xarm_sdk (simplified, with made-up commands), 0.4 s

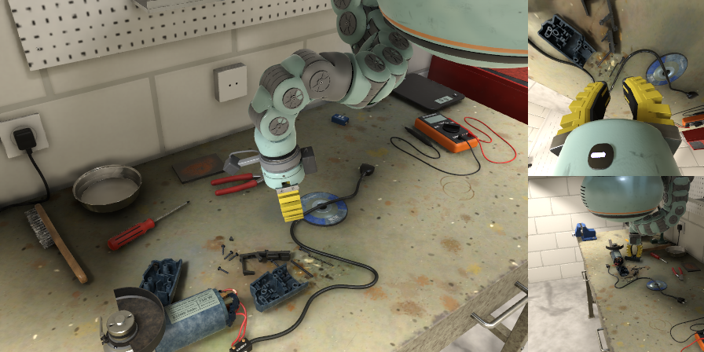R 122 241 137, -10 -19 -98, 88 -48 0, 21. Camera -383 631 667, 67 -44 -59, -55 -84 0
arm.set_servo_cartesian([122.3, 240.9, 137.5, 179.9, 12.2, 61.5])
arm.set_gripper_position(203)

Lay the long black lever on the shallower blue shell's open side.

arm.set_servo_cartesian([122.3, 240.9, 100.3, 179.9, 12.2, 61.5])
arm.set_gripper_position(187)
